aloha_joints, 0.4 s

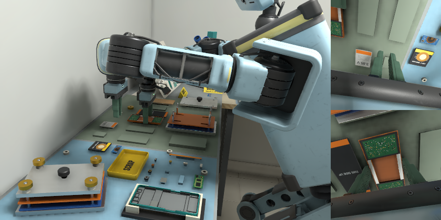R joints 120 8 -102 71 -87 78 -135, 569 -12 781, 0 0 -100, -32 95 0, 67. L joints 131 27 -107 80 -80 79 -112, 595 159 849, 0 0 -100, -29 96 0, 14. Torso joints 338. Base. Camera -13 914 1221, 44 -83 -35, -87 -48 3
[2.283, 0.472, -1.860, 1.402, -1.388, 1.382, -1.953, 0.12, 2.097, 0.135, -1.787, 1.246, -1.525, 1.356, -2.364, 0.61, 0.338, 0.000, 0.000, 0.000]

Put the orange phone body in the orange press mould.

[2.292, 0.472, -1.850, 1.399, -1.382, 1.398, -1.956, 0.12, 2.179, 0.154, -1.734, 1.281, -1.472, 1.440, -2.357, 0.56, 0.338, 0.000, 0.000, 0.000]
